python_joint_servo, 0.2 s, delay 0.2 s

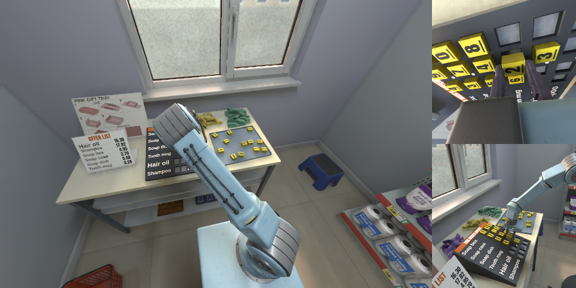R joints -42 51 -32 94 30 35 72, 627 202 95, 26 0 -97, -97 0 -26, 32. Torso joints 524. Camera 18 168 732, 67 -14 -73, -21 -98 0
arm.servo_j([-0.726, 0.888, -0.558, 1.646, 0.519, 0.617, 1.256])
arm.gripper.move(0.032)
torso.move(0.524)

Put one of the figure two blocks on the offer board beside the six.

arm.servo_j([-0.708, 0.926, -0.537, 1.623, 0.540, 0.595, 1.253])
arm.gripper.move(0.042)
